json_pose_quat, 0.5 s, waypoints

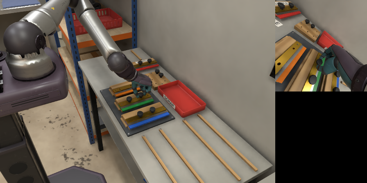R 467 -8 905, 0 0 -100, 100 0 0, 11, tips 14 28 124, 15 63 125, 6 45 69, -10 42 62, -22 41 55. Base. Camera 76 -731 1552, 36 71 -61, 89 -46 0
{"arm": {"position": [0.467, -0.008, 0.905], "rotation": [0.000, 0.707, 0.707, -0.001], "gripper": 0.011, "thumb": [0.014, 0.028, 0.124], "index": [0.015, 0.063, 0.125], "middle": [0.006, 0.045, 0.069], "ring": [-0.010, 0.042, 0.062], "little": [-0.022, 0.041, 0.055]}, "base": [0.000, 0.000, 0.000]}

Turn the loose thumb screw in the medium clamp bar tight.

{"arm": {"position": [0.466, -0.007, 0.905], "rotation": [-0.001, 0.707, 0.707, -0.001], "gripper": 0.013, "thumb": [0.001, 0.029, 0.124], "index": [0.029, 0.063, 0.125], "middle": [0.006, 0.045, 0.068]}}
